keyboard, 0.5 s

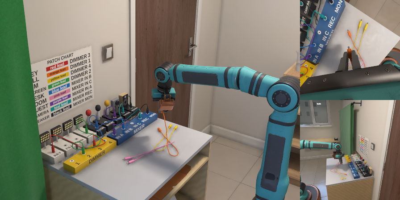R 74 788 1616, -4 98 20, 99 1 15, 12. Camera 949, 1 41 91, 100 -2 0

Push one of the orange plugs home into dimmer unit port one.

> d20 r44 s37 k8 e19 j1 x12
